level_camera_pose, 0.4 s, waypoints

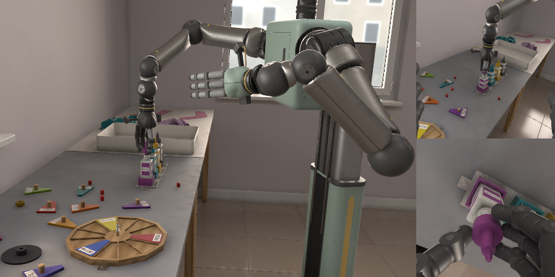R -224 432 1640, 0 100 0, -49 0 87, 27, tips 0 -22 145, 23 15 145, 0 23 147, -23 13 145. L 33 123 1157, -50 16 85, 86 -4 51, 126, tips 0 76 145, 23 -74 147, 0 -74 147, -23 -74 147. Base. Camera 585, 1 23 97, 100 -4 0
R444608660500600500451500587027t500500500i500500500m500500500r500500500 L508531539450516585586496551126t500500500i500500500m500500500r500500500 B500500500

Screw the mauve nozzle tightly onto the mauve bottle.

R444612660500600500451500587012t500506498i500501500m500489497r500501500
